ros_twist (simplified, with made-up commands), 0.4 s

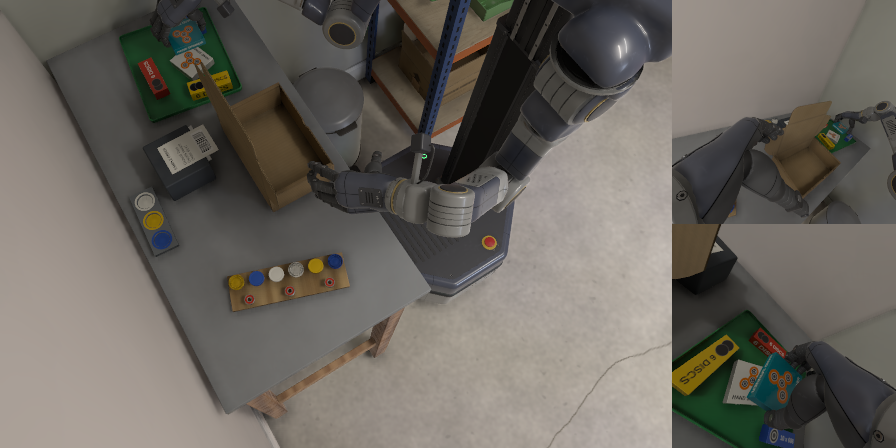R 487 -512 900, 0 -18 -98, 100 -7 1, 72, tips 15 4 125, 21 91 125, 4 91 125, -13 91 122, -28 88 109. L 398 59 1096, -21 -75 -62, -95 31 -4, 96, tips 15 12 123, 21 -106 124, 4 -106 125, -13 -107 122, -28 -104 102. Base. Camera 657 458 2026, -18 -31 -93, -85 53 -1

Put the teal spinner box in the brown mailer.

right_twist: {linear: {x: -0.082, y: 0.213, z: 0.030}, angular: {x: 0.00, y: 0.01, z: 0.02}}
right_gripper: {position: 0.057}
right_thumb: {thumb_x: 0.000, thumb_y: 0.000, thumb_z: 0.000}
right_index: {index_x: 0.000, index_y: 0.000, index_z: 0.000}
right_middle: {middle_x: 0.000, middle_y: 0.000, middle_z: 0.000}
right_ring: {ring_x: 0.000, ring_y: 0.000, ring_z: 0.000}
right_little: {little_x: 0.000, little_y: 0.000, little_z: 0.000}
left_twist: {linear: {x: 0.000, y: 0.001, z: 0.000}, angular: {x: 0.00, y: 0.00, z: 0.00}}
left_gripper: {position: 0.096}
left_thumb: {thumb_x: 0.000, thumb_y: 0.000, thumb_z: 0.000}
left_index: {index_x: 0.000, index_y: 0.000, index_z: 0.000}
left_middle: {middle_x: 0.000, middle_y: 0.000, middle_z: 0.000}
left_ring: {ring_x: 0.000, ring_y: 0.000, ring_z: 0.000}
left_little: {little_x: 0.000, little_y: 0.000, little_z: 0.000}
cmd_vel: {linear: {x: 0.000, y: 0.000}, angular: {z: 0.000}}
